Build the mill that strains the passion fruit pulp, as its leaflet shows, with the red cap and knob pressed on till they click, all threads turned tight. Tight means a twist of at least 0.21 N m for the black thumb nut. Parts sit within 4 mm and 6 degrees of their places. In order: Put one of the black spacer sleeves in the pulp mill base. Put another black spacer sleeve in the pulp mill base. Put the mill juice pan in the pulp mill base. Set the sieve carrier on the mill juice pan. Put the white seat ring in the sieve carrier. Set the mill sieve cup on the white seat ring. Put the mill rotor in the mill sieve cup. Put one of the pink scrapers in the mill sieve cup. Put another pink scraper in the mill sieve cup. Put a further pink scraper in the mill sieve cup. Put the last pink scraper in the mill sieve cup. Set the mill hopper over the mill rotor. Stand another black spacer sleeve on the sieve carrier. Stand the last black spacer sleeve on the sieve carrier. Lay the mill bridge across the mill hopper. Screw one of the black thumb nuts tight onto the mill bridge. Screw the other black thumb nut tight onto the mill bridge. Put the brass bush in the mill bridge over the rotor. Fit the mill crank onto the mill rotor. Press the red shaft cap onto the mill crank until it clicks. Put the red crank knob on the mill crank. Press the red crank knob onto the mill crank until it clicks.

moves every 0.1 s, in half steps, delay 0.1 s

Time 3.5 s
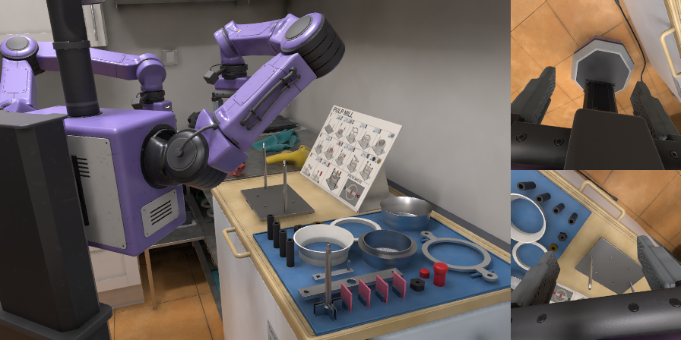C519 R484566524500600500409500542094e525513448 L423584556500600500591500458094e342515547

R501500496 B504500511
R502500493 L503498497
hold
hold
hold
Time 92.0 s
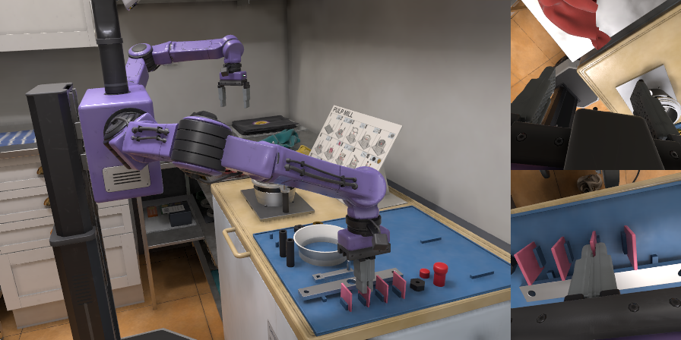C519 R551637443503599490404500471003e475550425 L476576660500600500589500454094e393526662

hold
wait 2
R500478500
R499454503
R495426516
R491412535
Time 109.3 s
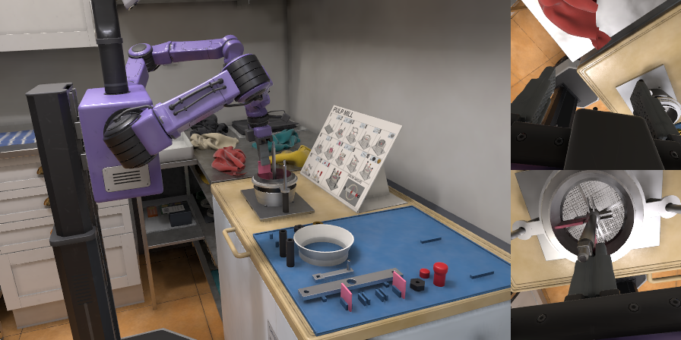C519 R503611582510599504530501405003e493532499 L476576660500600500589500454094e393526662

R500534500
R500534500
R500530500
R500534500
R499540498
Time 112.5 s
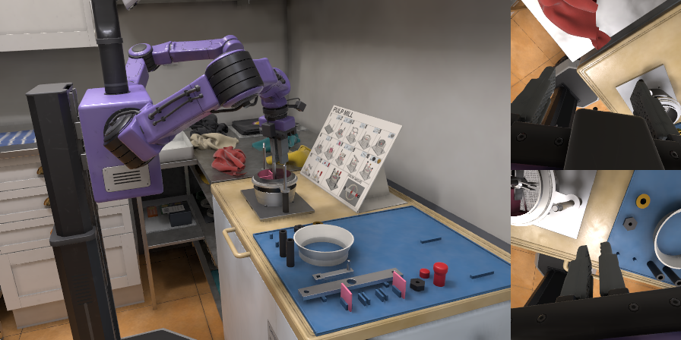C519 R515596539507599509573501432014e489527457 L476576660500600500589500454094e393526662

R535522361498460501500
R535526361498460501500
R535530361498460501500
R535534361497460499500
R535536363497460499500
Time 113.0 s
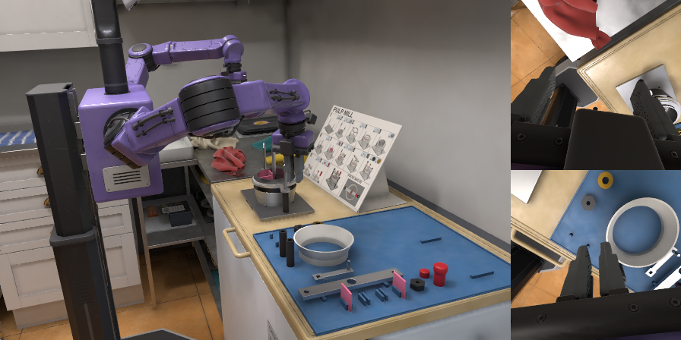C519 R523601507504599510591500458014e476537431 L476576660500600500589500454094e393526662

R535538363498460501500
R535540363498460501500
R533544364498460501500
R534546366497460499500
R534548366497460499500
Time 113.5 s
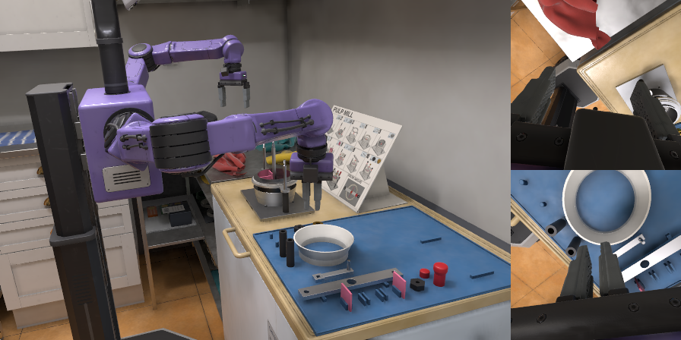C519 R530608482502599511599500483014e468547420 L476576660500600500589500454094e393526662

R534550366498460501500
R534556366496460501500
R533560368496460501500
R531564375497462499500
R527564387497464499500
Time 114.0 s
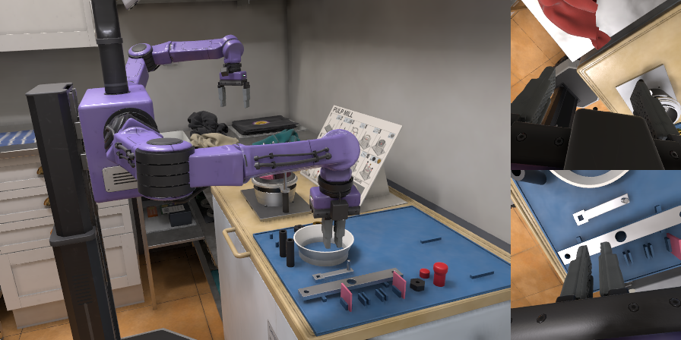C519 R537619455499599511599500512014e461556415 L476576660500600500589500454094e393526662

R521560413497470499500
R515550438497478499500
R508534468
R503518484498494501500
hold
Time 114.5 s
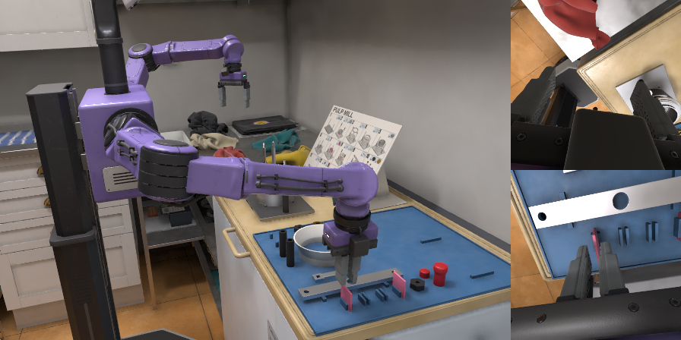C519 R541629441497599510596500529014e462557416 L477576660500600500589500454094e393526662

hold
R500500500
hold
hold
hold
R498500501
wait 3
R500514500
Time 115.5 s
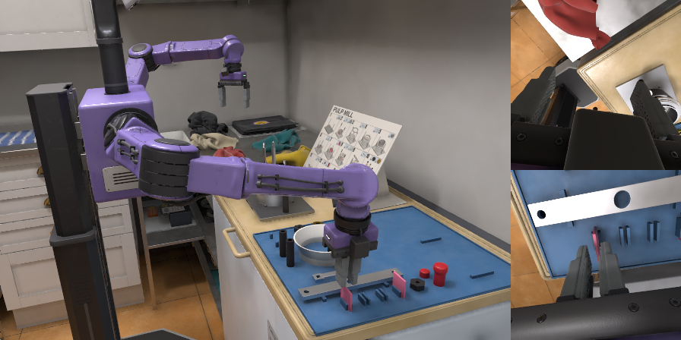C519 R541630440497599510596500530014e462557416 L476576660500600500589500454094e393526662

R501530502500502500500
R498540501
R500538500
R500526500
hold
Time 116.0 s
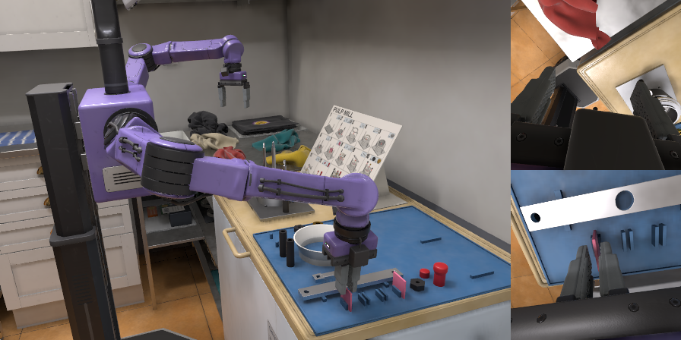C519 R540635440497599510596500529014e464556417 L477576660500600500589500454094e393526662

hold
hold
R500500500502500499486
hold
hold
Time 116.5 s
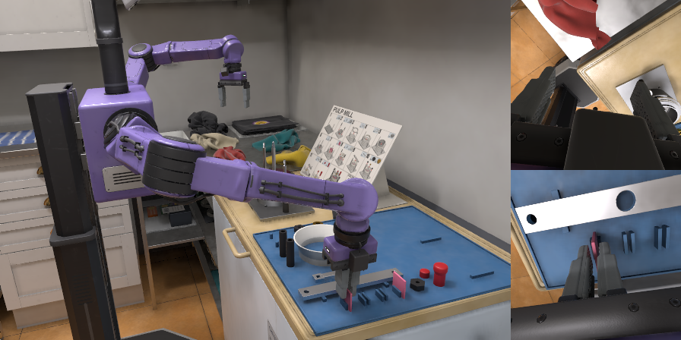C519 R541637441497599510596500529004e464556417 L476576660500600500589500454094e393526662

hold
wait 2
R500478500
R499454503
R498424518500492500500
R493408536498482501500
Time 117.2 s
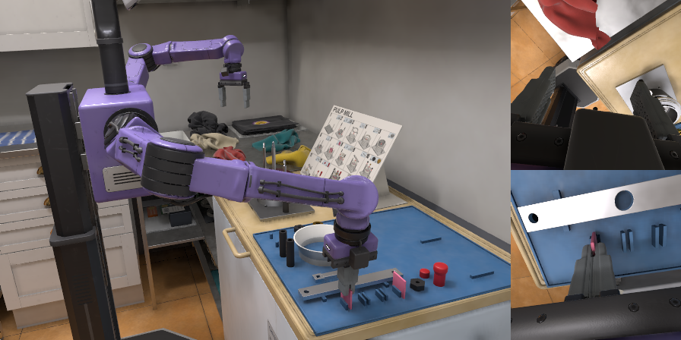C519 R541632441497599511596499529003e462557416 L477576660500600500589500454094e393526662

R490400563498472501500
R486400583498466501500
R484404601500464500500
R483410610501464502500
R480416615501464502500
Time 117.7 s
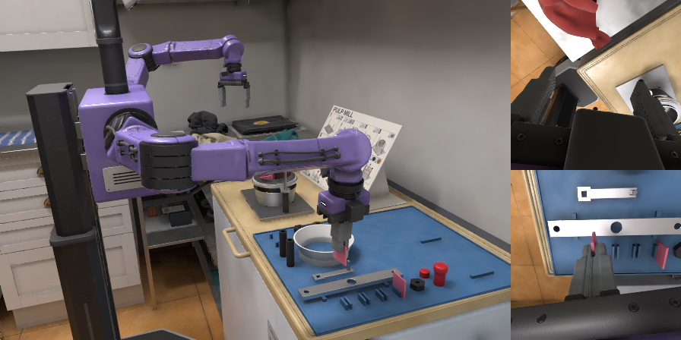C519 R539614453496600509589499546003e463553417 L477576660500600500589500454094e393526662

R481422617501464502500
R480428621500464500500
R479432624502464499500
R480436625502464499500
R480438627503464501500
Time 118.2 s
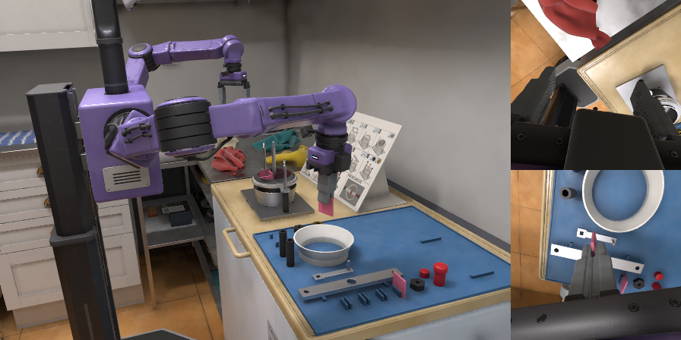C519 R535598478494600507574500567003e470540424 L477576660500600500589500454094e393526662

R481440629503464501500
R480442632503464501500
R480446632502464499500
R478450632500464500500
R479454634502464499500
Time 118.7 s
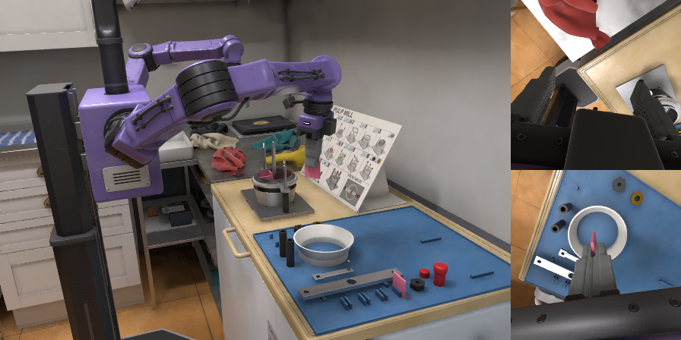C519 R530585504491599506555500584003e479528439 L477576660500600500589500454094e393526662

R479458636502464499500
R480462638502464499500
R480466638502464499500
R481472640503464501500
R481478640503464501500
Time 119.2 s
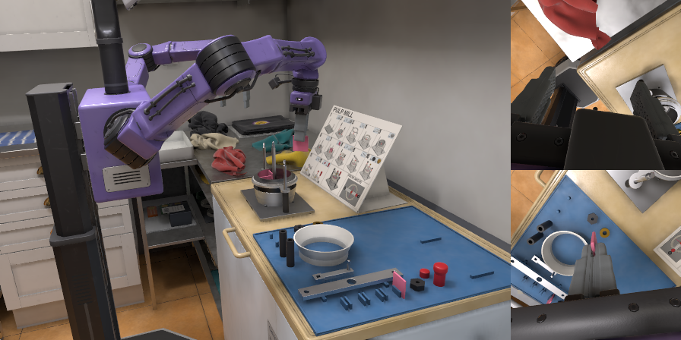C519 R526576532490599503531500595003e486520460 L476576660500600500589500454094e393526662

R479486641502464499500
R479496641502464499500
R479508641502464499500
R480524638502464499500
R482544631502464499500
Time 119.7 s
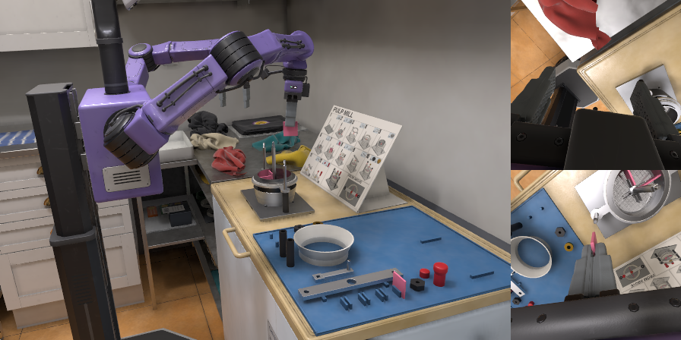C519 R521574561489599500506500600003e489519486 L476576660500600500589500454094e393526662

R483566618502464499500
R486590596502464499500
R491610571502466499500
R496622544502472499500
R499624522502478499500
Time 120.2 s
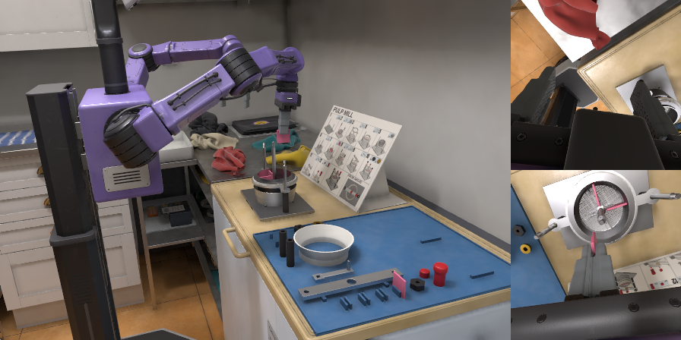C519 R518588584489599497480500598003e488530509 L476576660500600500589500454094e393526662

R501604508
R499578503
R500544500
R500520500
hold
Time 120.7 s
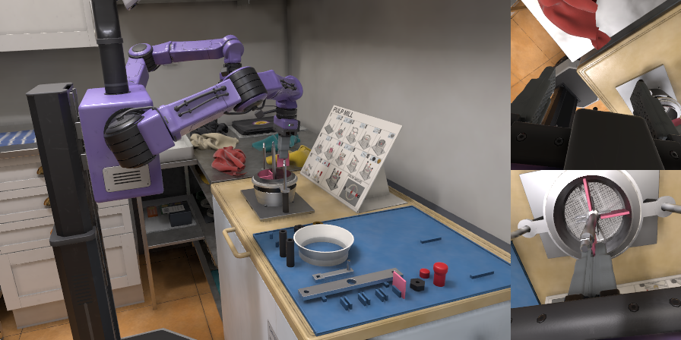C519 R517607587490599497470500596003e491540511 L477576660500600500589500454094e393526662

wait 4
R502500499
hold
hold
hold
R499508498
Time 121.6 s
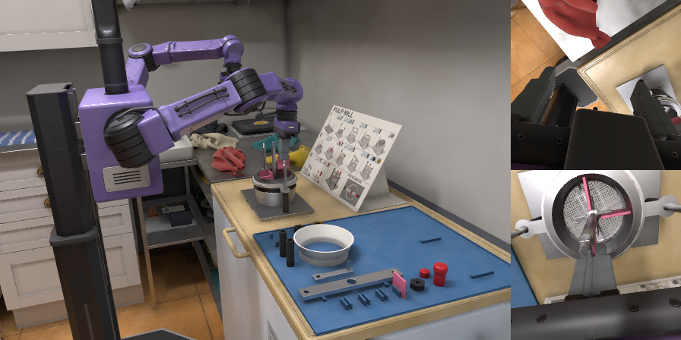C519 R518608586490599497471500596003e491540511 L476576660500600500589500454094e393526662

R499518498
R501522497
R501524497
R500528500
R500536500e501512504
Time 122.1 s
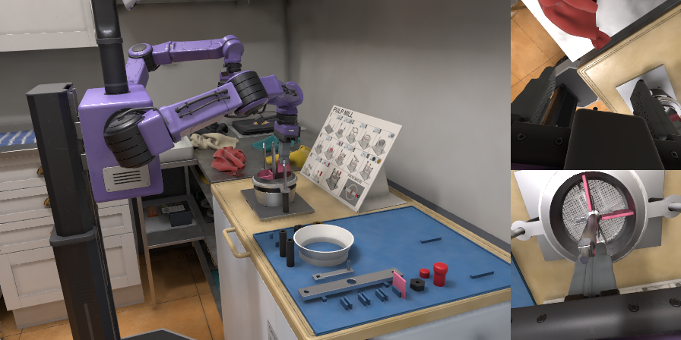C519 R518612586490599497470500596003e492542511 L477576660500600500589500454094e393526662

R500534500
R500532500
R498534501
R497540499
R499538498
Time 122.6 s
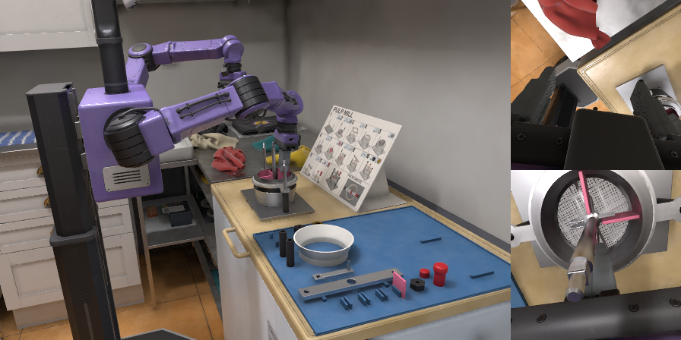C519 R518620586490599497470500596003e493545512 L476576660500600500589500454094e393526662

R500530500
R500518500
R500508500
hold
hold
R500502500500500500511
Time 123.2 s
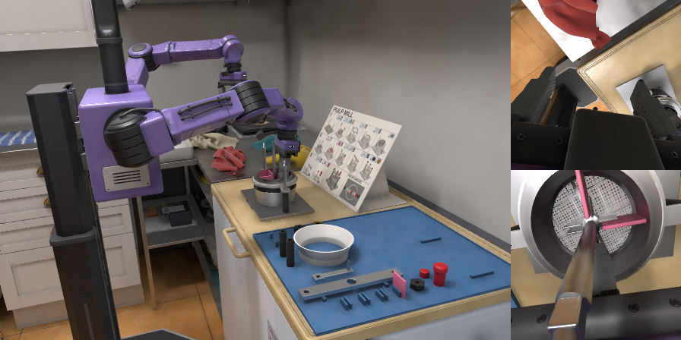C519 R518624586490599497471500596003e493547513 L476576660500600500589500454094e393526662

hold
hold
hold
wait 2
R500478500
R501460496500502500500
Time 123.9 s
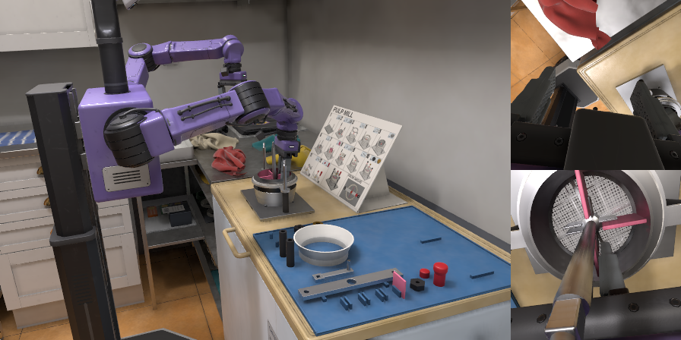C519 R518624586490599497471500596014e493547513 L476576660500600500589500454094e393526662

R507448483500508500500
R514450461500514500500
R526462430500524500500
R538472400500532500500
R546482381500538500500
